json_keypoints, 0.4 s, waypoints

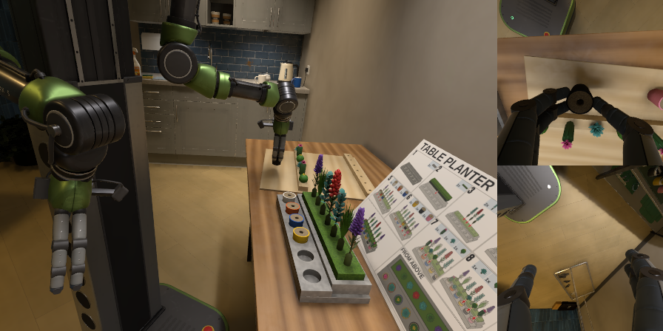R 137 -267 119, 7 -35 -93, 89 -40 22, 126, tips 0 -75 146, 12 74 147, -12 74 147. L 236 464 89, 0 0 -100, -35 94 0, 30, tips 0 25 145, 12 -23 146, -12 -21 146. Base. Camera 542 -451 453, -38 83 -40, 89 44 6
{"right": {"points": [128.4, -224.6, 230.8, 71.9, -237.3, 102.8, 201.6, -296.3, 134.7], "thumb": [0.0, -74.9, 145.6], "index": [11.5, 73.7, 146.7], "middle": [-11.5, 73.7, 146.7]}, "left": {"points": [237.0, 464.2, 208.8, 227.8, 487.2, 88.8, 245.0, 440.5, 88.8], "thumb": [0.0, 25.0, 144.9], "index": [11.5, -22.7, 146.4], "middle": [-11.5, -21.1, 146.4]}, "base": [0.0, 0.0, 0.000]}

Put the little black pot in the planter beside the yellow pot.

{"right": {"points": [128.5, -224.5, 230.8, 71.9, -237.1, 102.9, 201.7, -296.2, 134.7], "index": [11.5, 73.6, 146.8], "middle": [-11.5, 73.6, 146.8]}, "left": {"points": [295.2, 362.2, 226.8, 287.9, 377.2, 106.7, 299.3, 344.6, 106.9], "thumb": [0.0, 11.0, 139.9], "index": [11.5, -10.9, 142.5], "middle": [-11.5, -10.0, 142.5]}, "base": [0.1, -0.1, 0.000]}
